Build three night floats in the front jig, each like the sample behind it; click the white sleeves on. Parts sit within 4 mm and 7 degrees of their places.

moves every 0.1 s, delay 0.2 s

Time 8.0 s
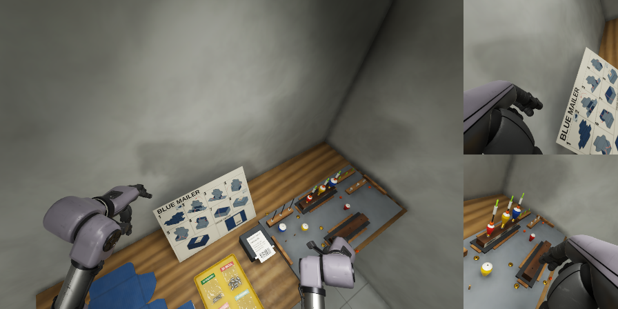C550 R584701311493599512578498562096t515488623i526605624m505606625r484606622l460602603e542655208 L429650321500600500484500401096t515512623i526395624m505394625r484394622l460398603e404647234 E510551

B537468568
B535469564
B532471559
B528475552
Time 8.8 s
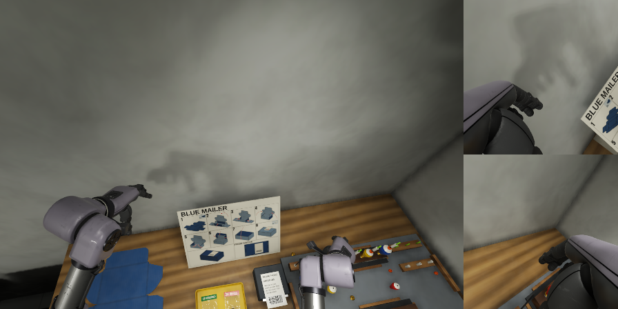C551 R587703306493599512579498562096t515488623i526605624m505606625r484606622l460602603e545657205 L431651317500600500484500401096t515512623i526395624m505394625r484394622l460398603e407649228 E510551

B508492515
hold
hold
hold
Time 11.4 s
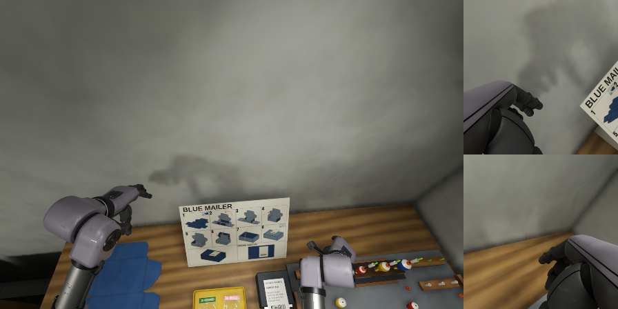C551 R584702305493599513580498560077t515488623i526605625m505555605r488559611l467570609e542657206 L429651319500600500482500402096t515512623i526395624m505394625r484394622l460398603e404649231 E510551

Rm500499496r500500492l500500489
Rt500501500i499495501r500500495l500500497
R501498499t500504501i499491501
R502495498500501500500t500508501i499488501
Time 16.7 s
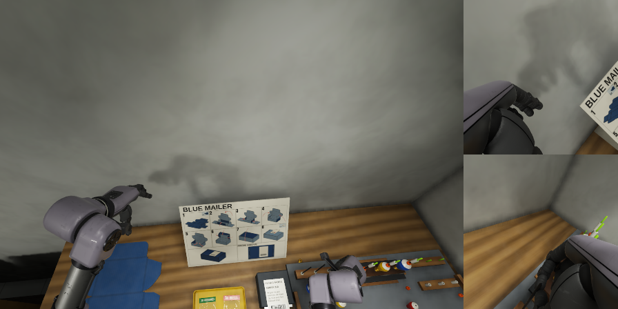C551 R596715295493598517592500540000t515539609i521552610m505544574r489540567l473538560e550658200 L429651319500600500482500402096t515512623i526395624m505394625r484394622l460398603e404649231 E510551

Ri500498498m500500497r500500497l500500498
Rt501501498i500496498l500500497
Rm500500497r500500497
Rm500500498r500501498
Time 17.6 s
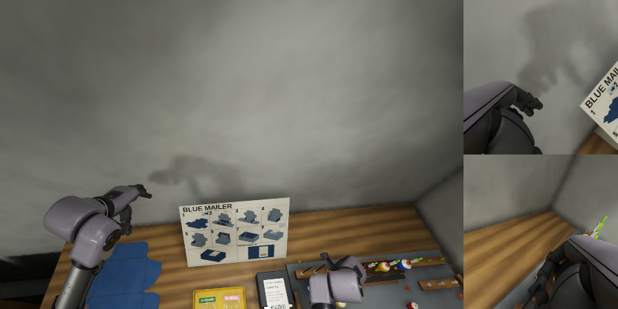C551 R596715295493598517592500540000t516541608i521550610m505544569r489541562l473539556e550658200 L429651319500600500482500402096t515512623i526395624m505394625r484394622l460398603e404649231 E510551

R500479499
R507484493
R517489484
R528493473
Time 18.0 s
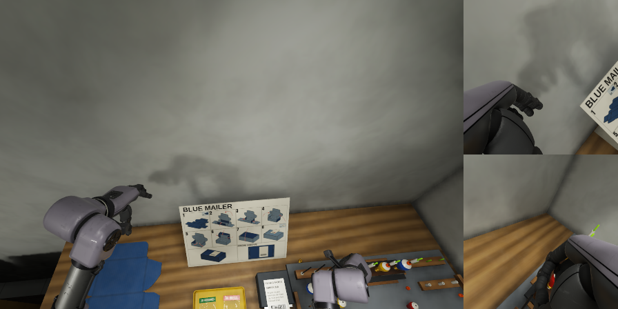C551 R597706294493598517592500540000t515541608i521550610m505544569r489541562l473539556e551658198 L429651319500600500482500402096t515512623i526395624m505394625r484394622l460398603e404649231 E510551

R536496465
R539497462
R540498461
R539499462
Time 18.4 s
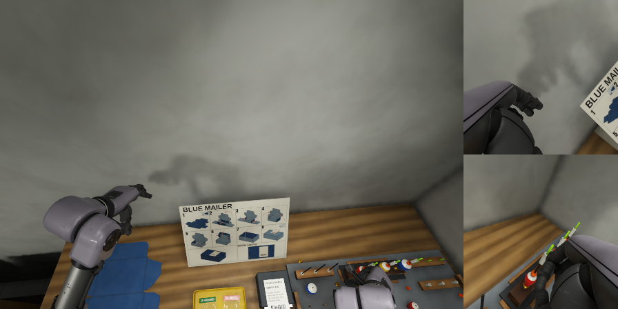C551 R609704282493598517592500540000t515541608i521550610m505544569r489541562l473539556e561657189 L429651319500600500482500402096t515512623i526395624m505394625r484394622l460398603e404649231 E510551

R540499461499500500500
R539499461
R540499461
R539500461i500498498
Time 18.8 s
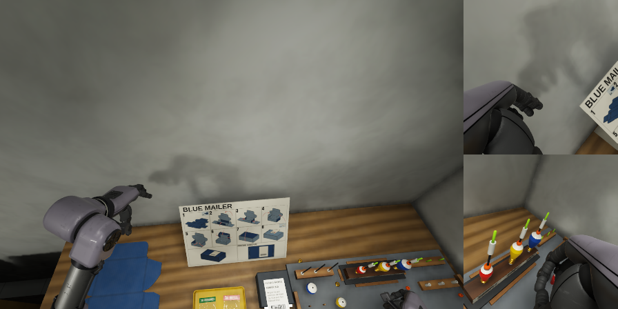C551 R626703266493598517592500540000t515541608i521550610m505544569r489541562l473539556e581649171 L429651319500600500482500402096t515512623i526395624m505394625r484394622l460398603e404649231 E510551

R536500465
R528500472
R519499482i500498499
R511500489
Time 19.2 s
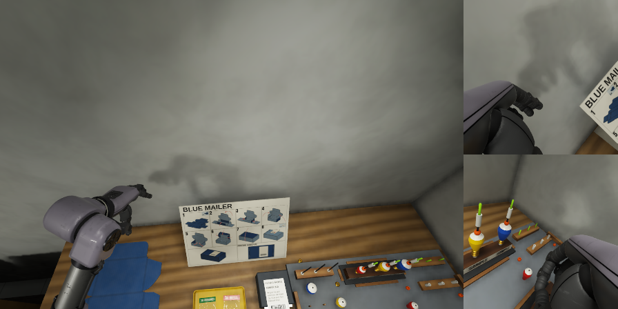C551 R642703250493598516592500540000t515541608i521550609m505544569r489541562l473539556e601631157 L429651318500600500482500402096t515512623i526395624m505394625r484394622l460398603e404649231 E510551

R507500493
R504500496t501501499
R503500498
hold
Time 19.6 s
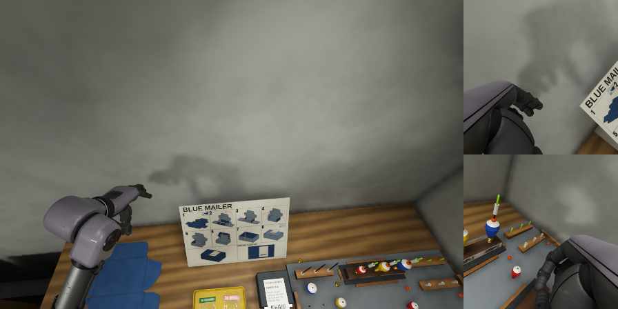C551 R647703245493598517592500540000t515541608i521551610m505544569r489541562l473539556e608622154 L429651319500600500482500402096t515512623i526395624m505394625r484394622l460398603e404649231 E510551

Rt500501500
R500500499
hold
hold
E498500
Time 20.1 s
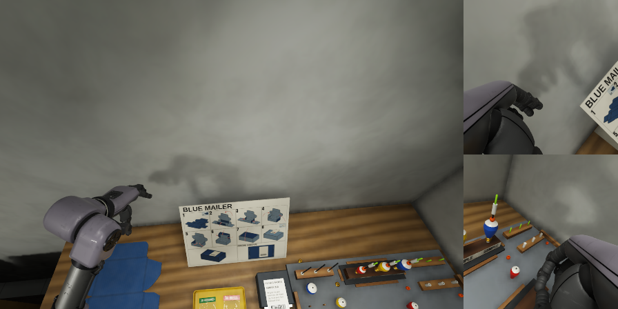C551 R647703245493598516592500540000t515540608i521550610m505544569r489541562l473539556e608622154 L429651319500600500482500402096t515512623i526395624m505394625r484394622l460398603e404649231 E510551

E484502
E457506
E424511
E392516
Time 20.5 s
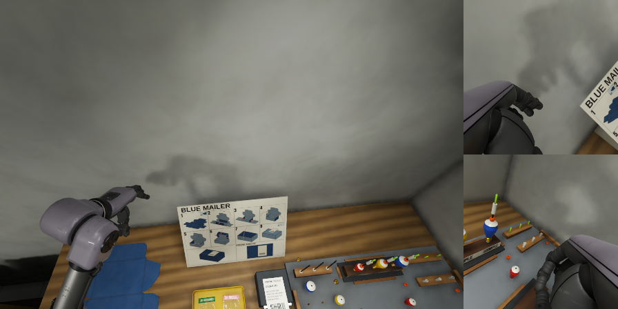C551 R646703244492598516591500541000t515540608i521550610m505544569r489541562l473539556e609622153 L427652315500600500483500401096t515512623i526395624m505394625r484394622l460398603e404649226 E507551

E369520
E355522
E354521
E369519
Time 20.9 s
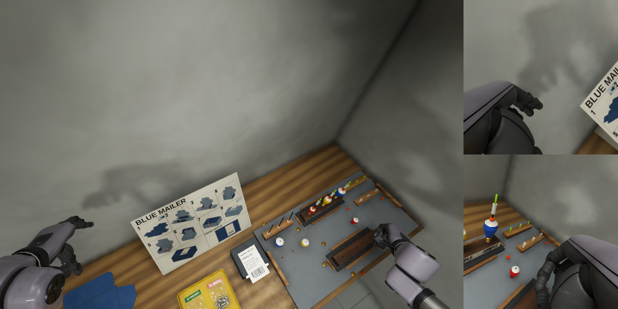C554 R631703302487598512568500573000t515540608i521550610m505544569r489541562l473539556e632622204 L402651282500600500523500403096t515512623i526395624m505394625r484394622l460398603e415649192 E478556

E394515
E428511
hold
hold
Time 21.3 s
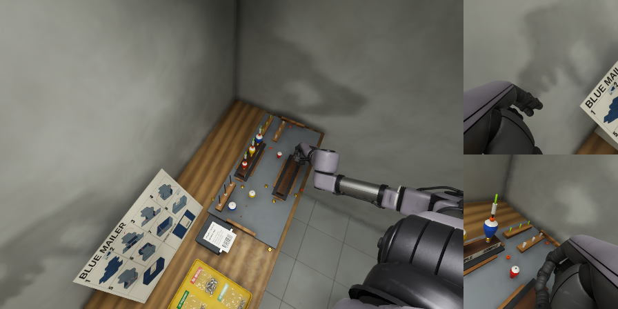C559 R570699364482598503517500599000t515540608i521550610m505544569r489541562l473539556e624618282 L388647222500600500572500431096t515512623i526395624m505394625r484394622l460398603e449645153 E451559

hold
hold
hold
hold
hold
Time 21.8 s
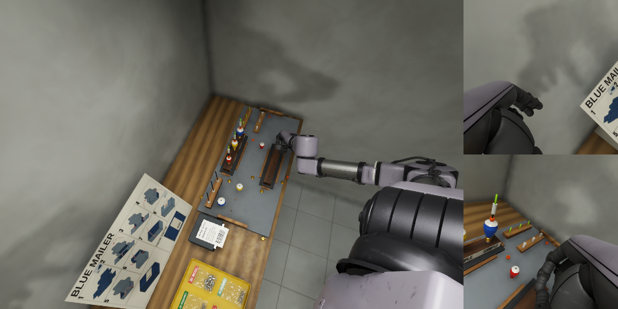C561 R550700369482598500503500600000t515540608i521550610m505544569r489541562l473539556e615619295 L390649204500600500581500441096t515512623i526395624m505394625r484394622l460398603e459646144 E446560

R490497496t501500500i500500499
R478494492t501496500i501505500m500500502r500499502l500499501
R463495487t500492501i501510500m500500504r500499504l500499503
R454498483t500491501i501511500m500500505r500499504l500499503
R448500480t500494500
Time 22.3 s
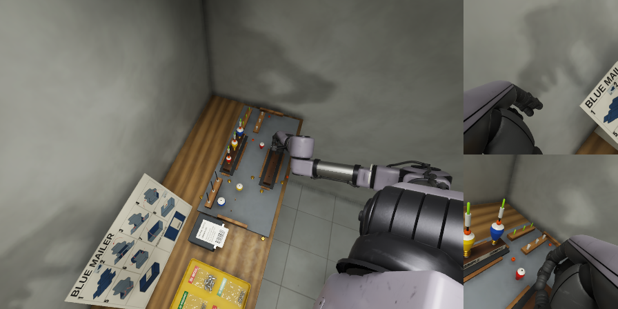C561 R544699367482598501503500600000t515539608i521553609m505543570r489541563l473538556e614622294 L390649204500600500581500442096t515512623i526395624m505394625r484394622l460398603e459646144 E446560

R449501480i500503500l500500501
R448502481
R450503481
R448504481
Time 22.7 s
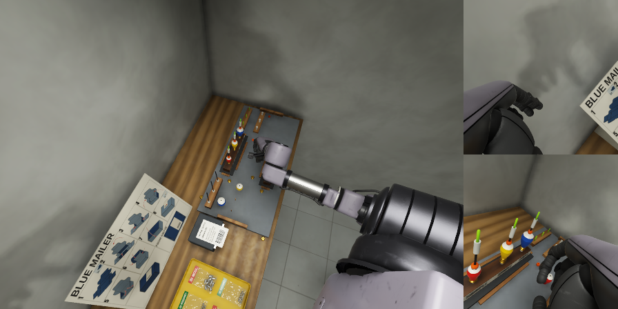C561 R522699359482598500503500600007t515531608i522562609m505544574r489540566l473538559e596642282 L390649204500600500581500442096t515512623i526395624m505394625r484394622l460398603e459646144 E446560

R449505481501500500500
R449505481
R452506482
R460509485
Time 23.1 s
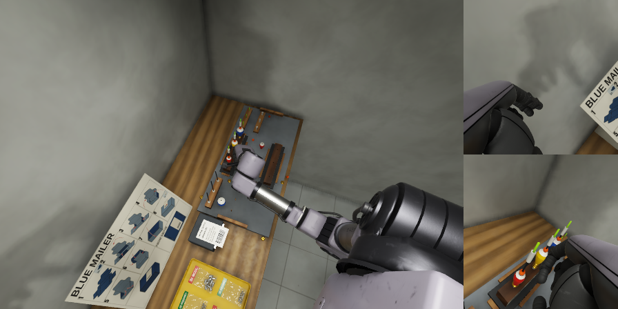C561 R500701351482598501503499600007t515531608i522562609m505544575r489540566l473538559e570654269 L390649204500600500581500442096t515512623i526395624m505394625r484394622l460398603e459646144 E446560

R473510489500500501500
R487507495
hold
hold
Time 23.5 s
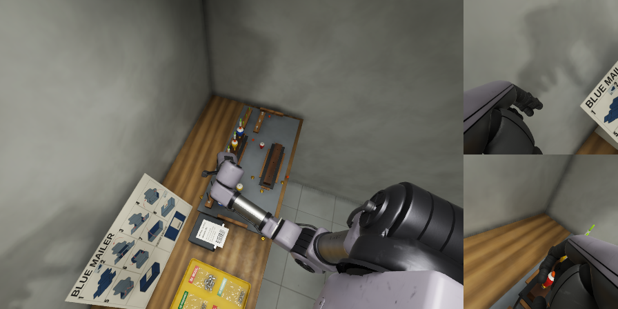C561 R485704345482598501503499600007t515531608i522562609m505544575r489540566l473538559e552656262 L390649204500600500581500442096t515512623i526395624m505394625r484394622l460398603e459646144 E446560

hold
hold
hold
R494504499
R489509498
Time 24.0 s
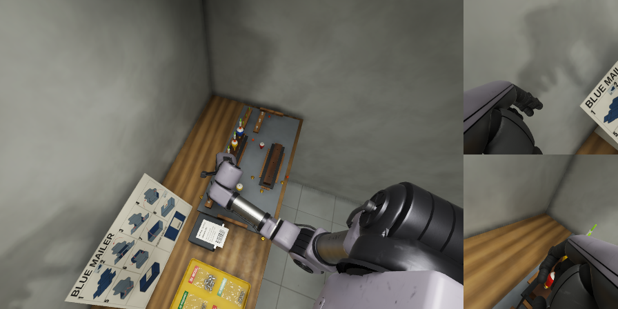C561 R485704345481598501503499600007t515531608i522562609m505544575r489540566l473538559e551655262 L390649204500600500581500442096t515512623i526395624m505394625r484394622l460398603e459646144 E446560

R491513498
R498513500
R501514500
R500513500
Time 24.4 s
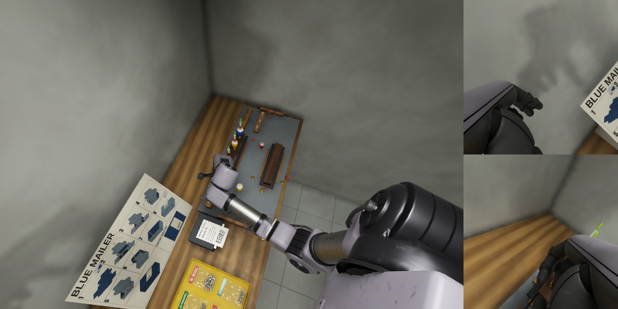C561 R482708344481598501503499600007t515531608i522562609m505544575r489540566l473538559e548655262 L390649204500600500581500442096t515512623i526395624m505394625r484394622l460398603e459646144 E446560

R500508500
hold
hold
Rt500503500i500498500
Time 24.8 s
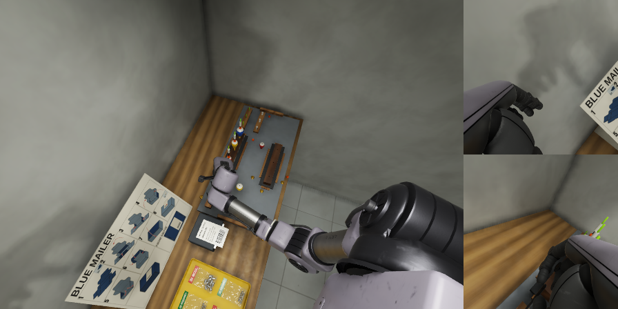C561 R482713344481598501503499600007t515531608i522562609m505544575r489540566l473538559e548655262 L390649204500600500581500442096t515512623i526395624m505394625r484394622l460398603e459646144 E446560

Rt500507500i499495500
Rt500506500
Ri499495500
Rt500502500i499495500
Rt500502500i499495500
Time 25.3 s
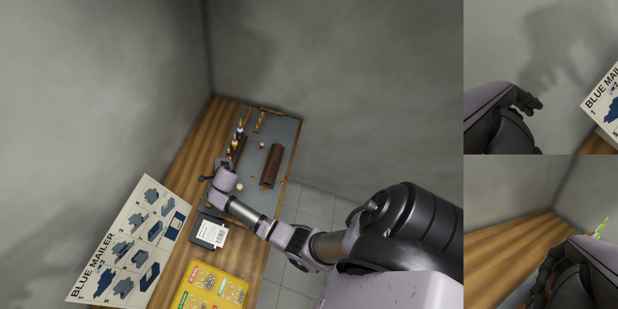C561 R482713344481598501503499600000t515536608i522558610m505544575r489540566l473538559e548655262 L390649204500600500581500441096t515512623i526395624m505394625r484394622l460398603e459646144 E446560

Rt500502500i499495500
Rt500499500i500499500
Rt501501499i500499499m500500498r500500499l500500499
Ri500499498m500500497r500500497l500500498
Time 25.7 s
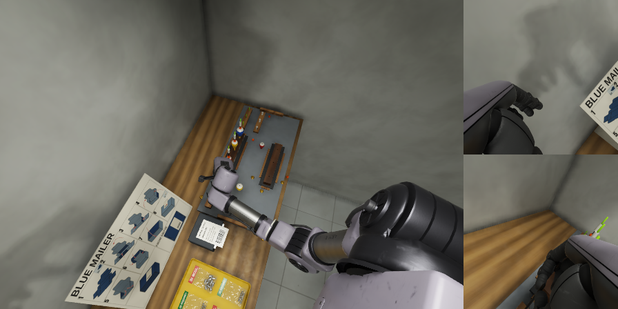C561 R482712345481598501503499600000t515538609i521553610m505544575r489540566l473538559e548655262 L390649204500600500581500441096t515512623i526395624m505394625r484394622l460398603e459646144 E446560

Rt501503499i500497499
Rt500503499m500500497r500500497l500500498
Ri500498499r500501498
Rm500500498l500501498
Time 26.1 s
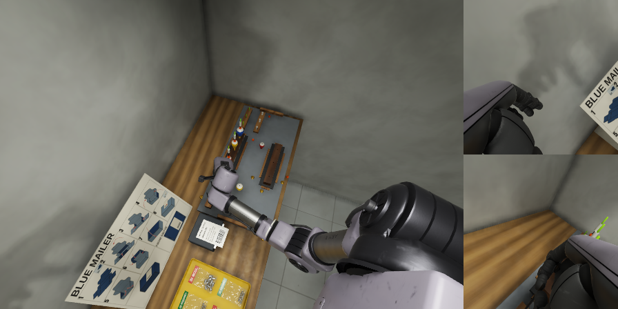C561 R482713344481598501503499600000t516538608i521552610m505544572r489540563l473538557e548655262 L390649204500600500581500441096t515512623i526395624m505394625r484394622l460398603e459646144 E446560

hold
hold
R501500501
R503498502
R503491502
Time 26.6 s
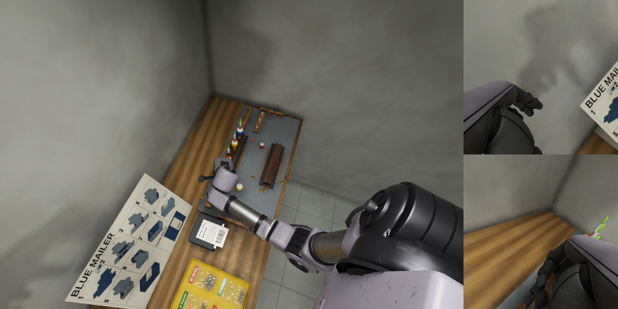C561 R482713344481598501503499600000t515538608i521552609m505544570r489541562l473539555e548655262 L390649204500600500581500441096t515512623i526395624m505394625r484394622l460398603e459646144 E446560

R501484501
R499480500
R501479500
R510481503
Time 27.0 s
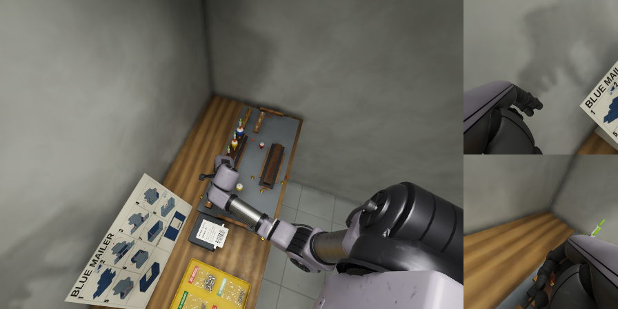C561 R483709345481598501503499600000t515538608i521552609m505544569r489541562l473539555e549655262 L390649204500600500581500441096t515512623i526395624m505394625r484394622l460398603e459646144 E446560

R520484508
R533488513499500500500
R543493515499500501500
R548496517
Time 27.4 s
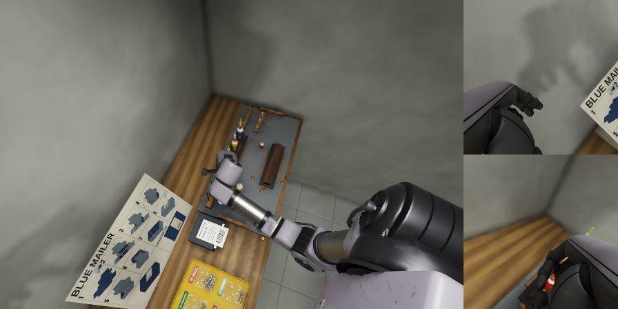C561 R489700347481598501503499600000t515538608i521552609m505544569r489541562l473539555e558655265 L390649204500600500581500441096t515512623i526395624m505394625r484394622l460398603e459646144 E446560

R548497517499500501500
R549498518
R549499517
R548500517499500501500
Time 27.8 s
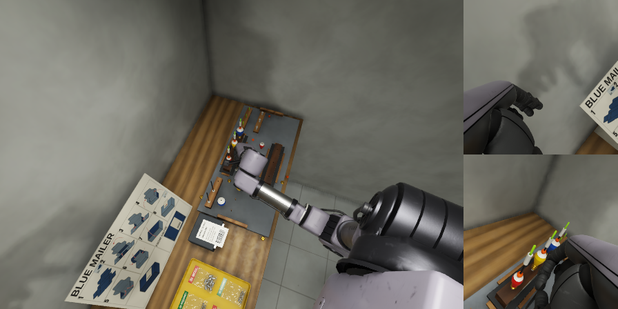C561 R506699353480598500503501600000t515538608i521552609m505544569r489541562l473539555e575652272 L390649204500600500581500441096t515512623i526395624m505394625r484394622l460398603e459646144 E446560

R548500517
R550501518499500501500
R548502517
R545504516499501501500
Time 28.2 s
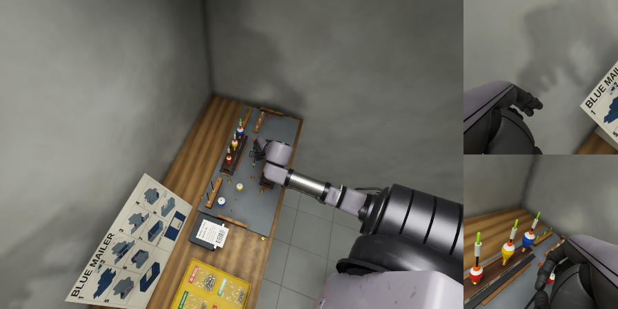C561 R527698361479598499503502600000t515538608i521552609m505544569r489541562l473539555e600639284 L390649204500600500581500441096t515512623i526395624m505394625r484394622l460398603e459646144 E446560

R541505515
R530506511
R518505506
R510505503
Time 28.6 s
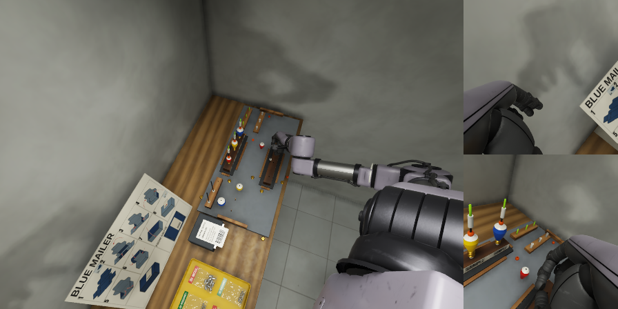C561 R547700368478597498504503600000t515538608i521552609m505544569r489541562l473539555e615620295 L390649204500600500581500441096t515512623i526395624m505394625r484394622l460398603e459646144 E446560

R506504502500500500500
R502504501
R501504500
hold
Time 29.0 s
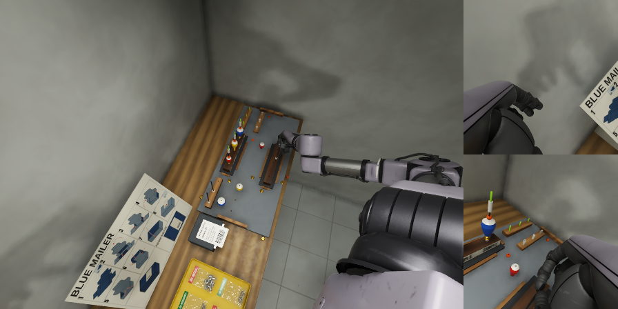C561 R552702370477597498504503600000t515538608i521552609m505544569r489541562l473539555e616617296 L390649204500600500581500441096t515512623i526395624m505394625r484394622l460398603e459646144 E446560

hold
hold
R498501500
R495502500
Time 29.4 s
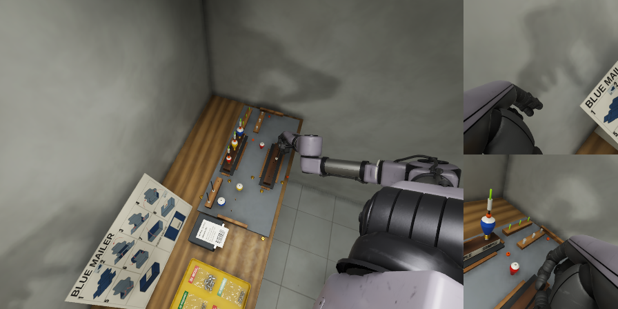C561 R553703370477597498504503600000t515538608i521552609m505544569r489541562l473539555e616618296 L390649204500600500581500441096t515512623i526395624m505394625r484394622l460398603e459646144 E446560

R495502500
R497502500
R499503500
R499504500
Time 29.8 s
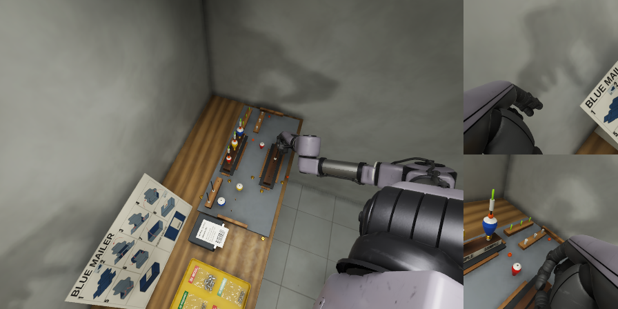C561 R551704370477597498504503600000t515538608i521552609m505544569r489541562l473539555e615620295 L390649204500600500581500442096t515512623i526395624m505394625r484394622l460398603e459646144 E446560

R500504500
R501503500
hold
hold
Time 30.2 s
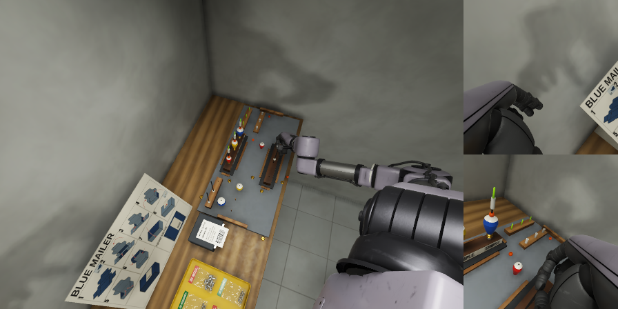C561 R551705370477597498504503600000t515538608i521552609m505544569r489541562l473539555e614622294 L390649204500600500581500442096t515512623i526395624m505394625r484394622l460398603e459646144 E446560

hold
R500501500
R500502500
hold
hold
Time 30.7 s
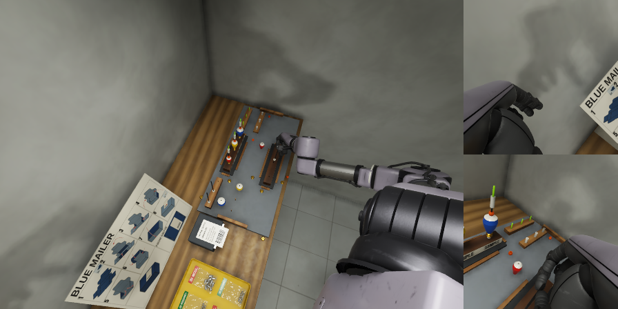C561 R551706370477597498504503600000t515538608i521552609m505544569r489541562l473539555e613623293 L390649204500600500581500441096t515512623i526395624m505394625r484394622l460398603e459646144 E446560

hold
R500510501
R500520501t501502499
R499516499t500501500i500499500
R500505500t500499500i500501500
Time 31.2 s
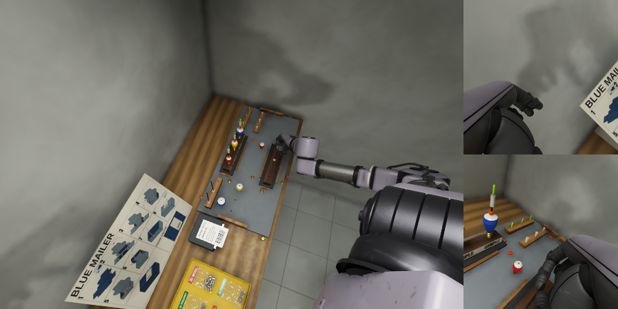C561 R551707370477597498504503600000t515538608i521552609m505544569r489541562l473539555e612625292 L390649204500600500581500441096t515512623i526395624m505394625r484394622l460398603e459646144 E446560

hold
Rt500499500i500501500
Rt500498500i500501500
Rt500496500i500503500
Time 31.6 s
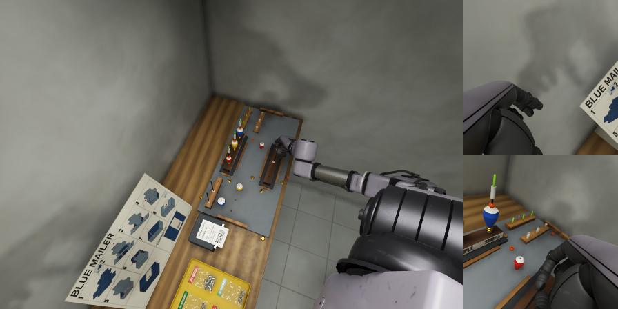C561 R551712370477597498504503600000t515537608i521553610m505544569r489541562l473539555e610629290 L390649204500600500581500441096t515512623i526395624m505394625r484394622l460398603e459646144 E446560

Rt500494500i500507500m500500501r500500501l500500501
Rt501496500m500500503r500499503l500499503
Rt501499500m500500504
Rr500499503l500499503
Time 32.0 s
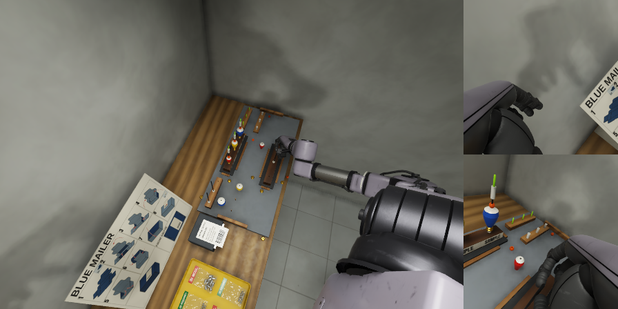C561 R551712370477597498504503600003t515533608i522558610m505544570r489541562l473539556e610628290 L390649204500600500581500441096t515512623i526395624m505394625r484394622l460398603e459646144 E446560

Rm500500502r500500502
R500499500t500499500i500501500
R500493500t500495500i501504500
R500486500t500494500i501505500
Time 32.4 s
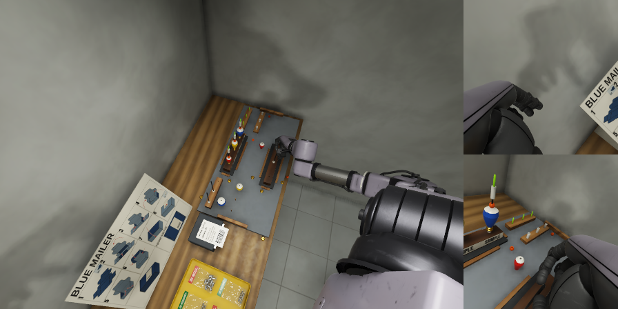C561 R551711370477597498504503600005t516533608i522561610m505543574r489540566l473537559e610628290 L390649204500600500581500441096t515512623i526395624m505394625r484394622l460398603e459646144 E446560

R500482500
R500481499
R504485492500503499500
R507490483499507498500
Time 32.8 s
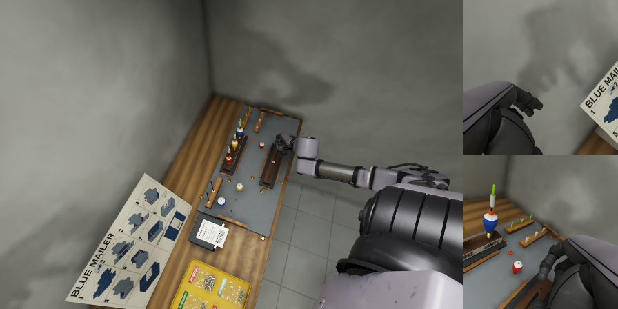C561 R551705370477597498504503600012t516527608i523566610m505543574r489540566l473537559e613624293 L390649204500600500581500441096t515512623i526395624m505394625r484394622l460398603e459646144 E446560

R511499472499512496500
R515506465499516495500
R516518461499517495500
R515528464499515495500
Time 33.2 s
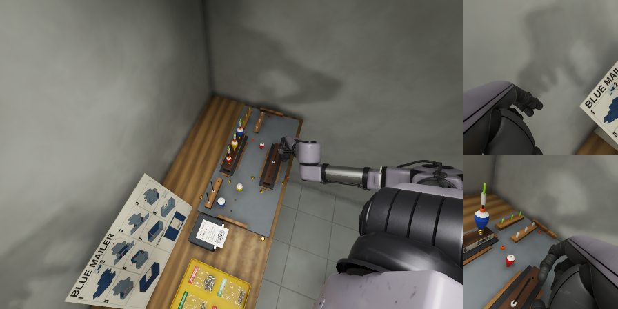C561 R555702361482598500517503598013t516527608i523566610m505543574r489540566l473537559e618618292 L390649204500600500581500441096t515512623i526395624m505394625r484394622l460398603e459646144 E446560

R512540471499513495500
R508547481499510496500
R504553488499508497500
R502553492500507498500
